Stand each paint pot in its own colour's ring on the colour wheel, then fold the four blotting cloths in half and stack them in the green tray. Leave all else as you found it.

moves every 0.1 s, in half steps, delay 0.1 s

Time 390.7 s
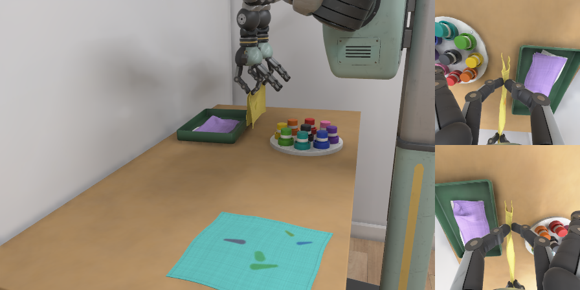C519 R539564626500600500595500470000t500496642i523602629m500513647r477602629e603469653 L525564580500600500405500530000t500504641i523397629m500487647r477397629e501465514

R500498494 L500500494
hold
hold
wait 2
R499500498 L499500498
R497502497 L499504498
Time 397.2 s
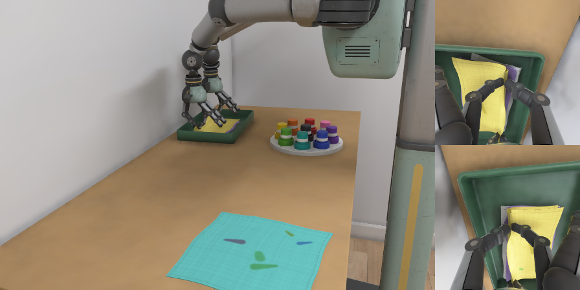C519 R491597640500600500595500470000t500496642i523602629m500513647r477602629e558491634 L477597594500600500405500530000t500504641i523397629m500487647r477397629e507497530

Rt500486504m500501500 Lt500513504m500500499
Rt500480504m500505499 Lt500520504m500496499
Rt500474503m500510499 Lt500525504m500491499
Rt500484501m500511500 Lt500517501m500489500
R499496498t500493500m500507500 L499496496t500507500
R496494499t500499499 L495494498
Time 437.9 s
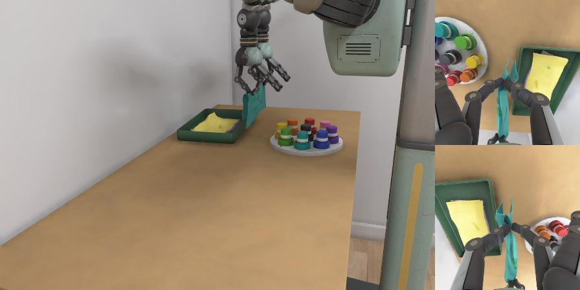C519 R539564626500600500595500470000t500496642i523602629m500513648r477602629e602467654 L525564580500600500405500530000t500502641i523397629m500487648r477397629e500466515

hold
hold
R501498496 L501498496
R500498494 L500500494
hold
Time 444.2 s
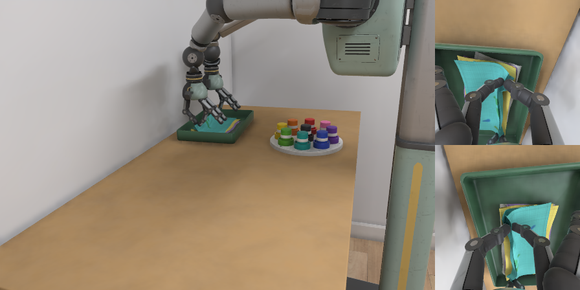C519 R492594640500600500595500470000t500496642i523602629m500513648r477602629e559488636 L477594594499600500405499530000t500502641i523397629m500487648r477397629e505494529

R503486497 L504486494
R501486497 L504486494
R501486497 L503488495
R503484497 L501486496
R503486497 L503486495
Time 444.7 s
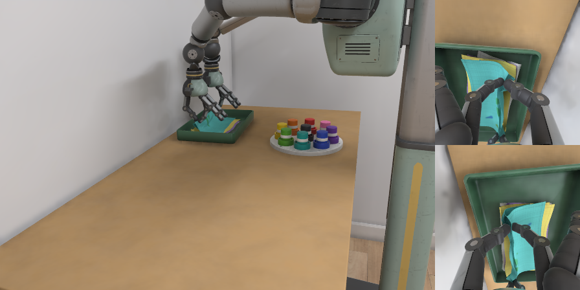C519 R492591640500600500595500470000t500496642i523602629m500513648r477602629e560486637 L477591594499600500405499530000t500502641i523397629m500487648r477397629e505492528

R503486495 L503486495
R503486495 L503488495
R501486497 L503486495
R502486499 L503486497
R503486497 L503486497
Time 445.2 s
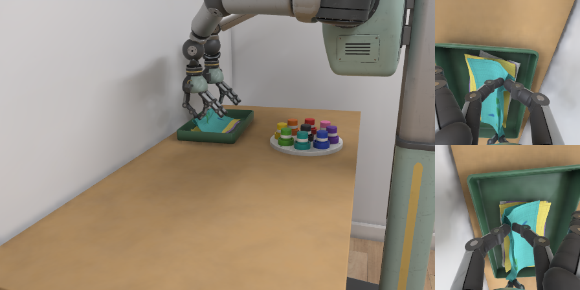C519 R492588640500600500595500470000t500496642i523602629m500513648r477602629e561484637 L478588594499600500405499530000t500502641i523397629m500487648r477397629e504490527

R503486497 L503486497
R503486497 L503486495
R501486497 L503488495
R501486497 L503488495
R501486497 L503488495
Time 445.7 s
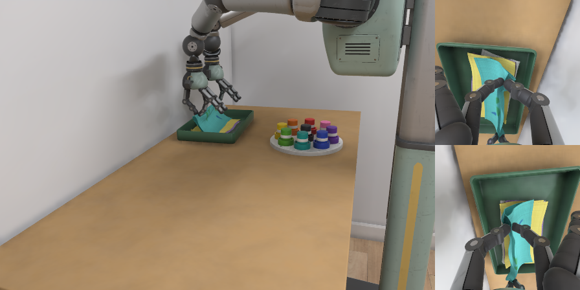C519 R492584640500600500595500470000t500496642i523602629m500513648r477602629e561483637 L478585594499600500405499530000t500502641i523397629m500487648r477397629e504487527

R503486497 L503486495
R503486497 L501486497
R501486497 L501486497
R501488497 L501486496
R499488498 L501486496
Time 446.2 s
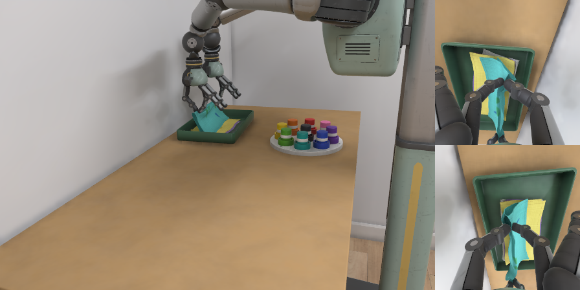C519 R492581640500600500595500470000t500496642i523602629m500513648r477602629e562481638 L478581594499600500405499530000t500502641i523397629m500487648r477397629e504485526

R499486498e493492492 L501488496
R499486498e493492492 L501488496
R501486496e493492492 L501486496
R501486496e494498494 L501486497
R499486498 L501486497
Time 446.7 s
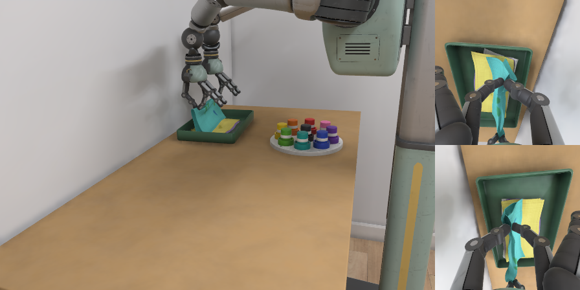C519 R492578640500600500595500470000t500496642i523602629m500513648r477602629e562478637 L477578594500600500405500530000t500502641i523397629m500487648r477397629e504484526

R500486500 L499486496
R499486498 L499486496
R499486496 L499488496
R499486496 L501488496
R499486498 L501488496
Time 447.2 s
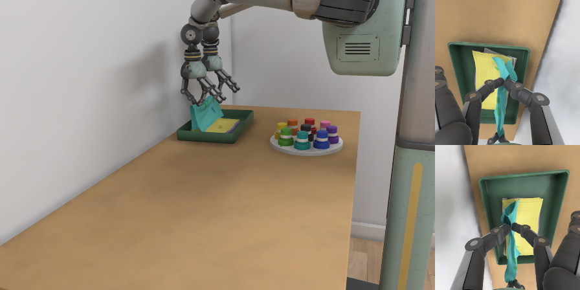C519 R491575640500600500595500470000t500496642i523602629m500513648r477602629e562477636 L477575594499600500405499530000t500502641i523397629m500487648r477397629e504482526

R499486498 L499488498
R499488498 L499488498
R497488499 L499486496
R497486499 L497486497
R497486497 L497486497
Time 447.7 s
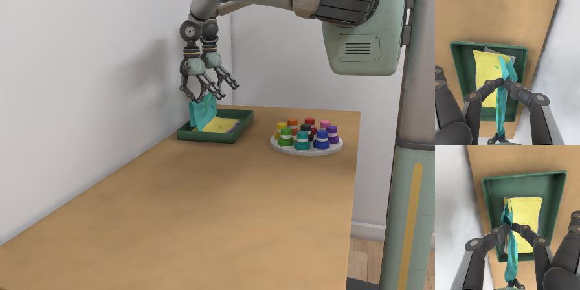C519 R490572640500600500595500470000t500496642i523602629m500513648r477602629e561475636 L476572595499600500405499530000t500502641i523397629m500487648r477397629e505481527

R499488498 L499488496
R497488499 L499488496
R497486499 L499488496
R497486499 L497488497
R497488499 L497488497
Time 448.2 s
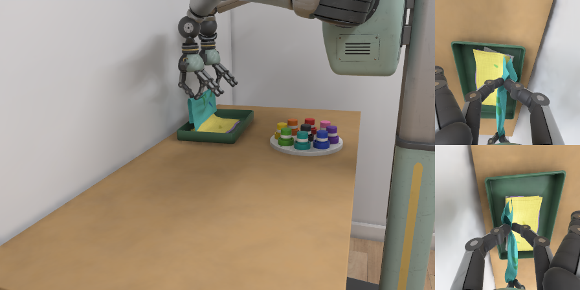C519 R489569641500600500595500470000t500496642i523602629m500513648r477602629e561474635 L475569595499600500405499530000t500502641i523397629m500487648r477397629e506479528

R496488499 L497488497
R496488499 L497488497
R495488497 L497488497
R497488497 L497488497
R497488499 L497490497
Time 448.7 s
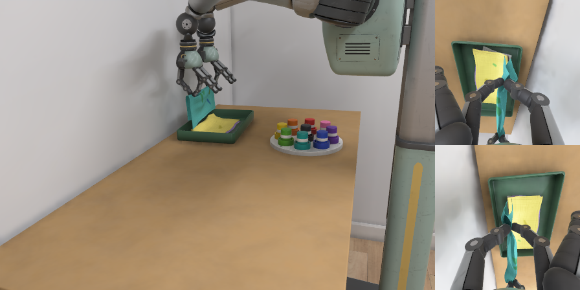C519 R487567641500600500595500470000t500496642i523602629m500513648r477602629e559473633 L473566595499600500405500530000t500502641i523397629m500487648r477397629e508479529

R497490499 L497490497
R497492499 L499492496
hold
hold
hold
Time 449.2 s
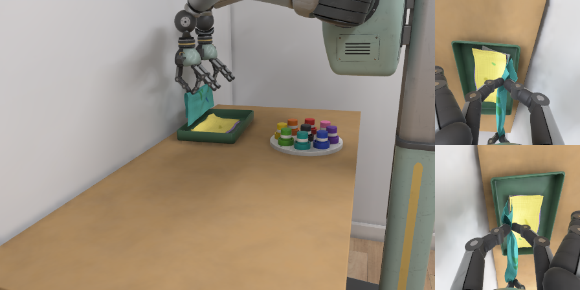C519 R486565642500600500595500470000t500496642i523602629m500513648r477602629e559473632 L472565596500600500405500530000t500502641i523397629m500487648r477397629e508479530

hold
hold
L504500492
hold
hold
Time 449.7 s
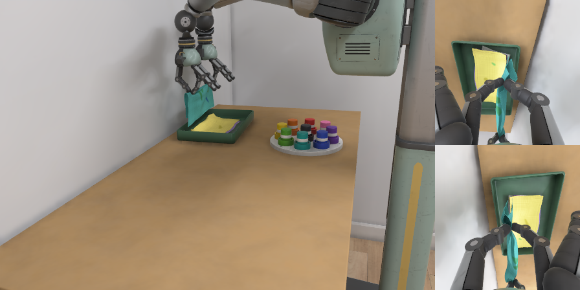C519 R487565642500600500595500470000t500496642i523602629m500513648r477602629e559473632 L472565596499600500405499530000t500502641i523397629m500487648r477397629e508479529

hold
hold
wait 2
R503500497 L504500494
R503504497 L504504494
R505508496 L504510494
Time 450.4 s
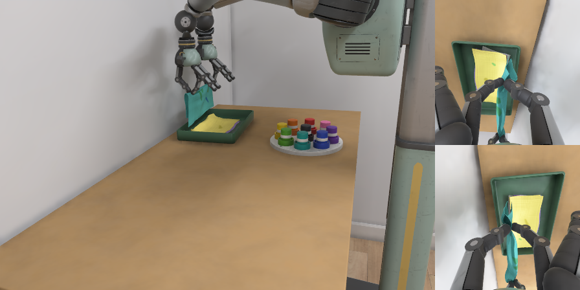C519 R487565642500600500595500470000t500496642i523602629m500513648r477602629e559473632 L472565596499600500405499530000t500502641i523397629m500487648r477397629e508479529

R505512496 L504512494
R507514496 L508514493
R508516493 L510518492
R512518492 L514520491
R516518492 L516520490
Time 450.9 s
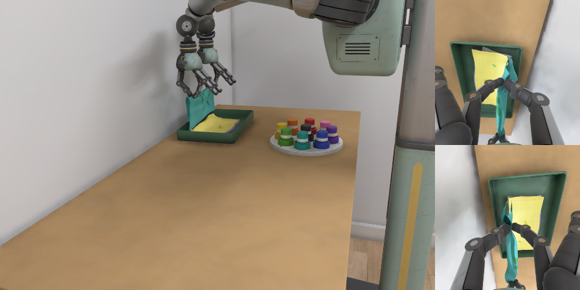C519 R488570641500600500595500470000t500496642i523602629m500513648r477602629e560475634 L474570595499600500405499530000t500502641i523397629m500487648r477397629e506480528

R518518492 L518520490
R520516491 L520518489
R522516490 L521516489
R522516490 L522514490
R521516493 L522516490
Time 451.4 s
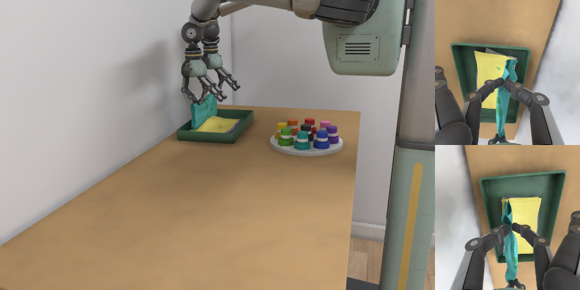C519 R493575639500600500595500470000t500496642i523602629m500513648r477602629e564477638 L479575593499600500405499530000t500502641i523397629m500487648r477397629e503482525

R520514491 L520516491
R520514491 L520516491
R520514491 L520514489
R520514491 L520514489
R518514492 L518514492
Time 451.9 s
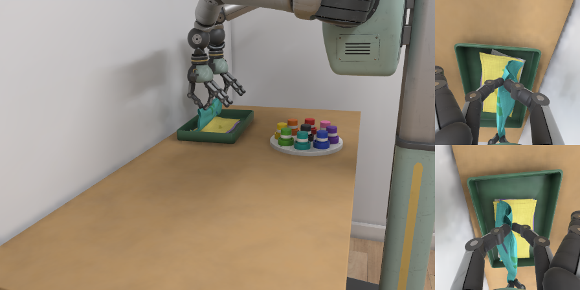C519 R498580638500600500595500470000t500496642i523602629m500513648r477602629e567479642 L484580592499600500405499530000t500502641i523397629m500487648r477397629e500483522

R515510493 L516512492
R513508494 L513508494
R511506494 L508506493
R507504496 L508504493
R503500497
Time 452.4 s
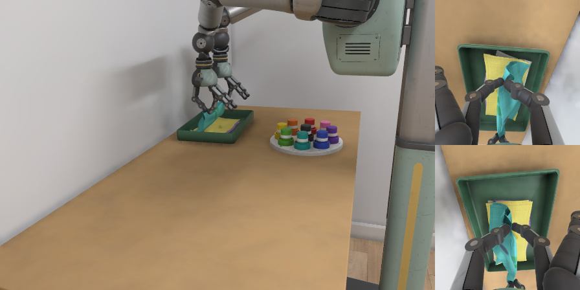C519 R501583637500600500595500470000t500496642i523602629m500513648r477602629e569480643 L487583591499600500405499530000t500502641i523397629m500487648r477397629e499485521

hold
hold
L501498497
hold
L500498500
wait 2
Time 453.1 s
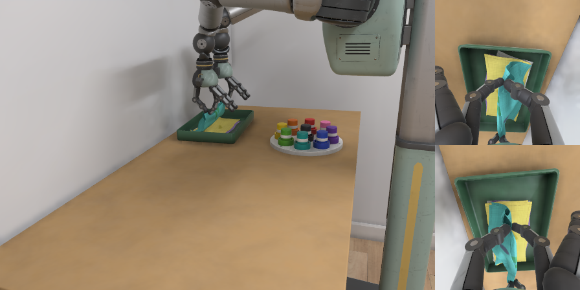C519 R501583637500600500595500470000t500496642i523602629m500513648r477602629e569480643 L487583591499600500405499530000t500502641i523397629m500487648r477397629e500485522

hold
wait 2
R505500496 L503500497
R507502496 L507502496
R509506495 L511506494
R513508494 L512508492
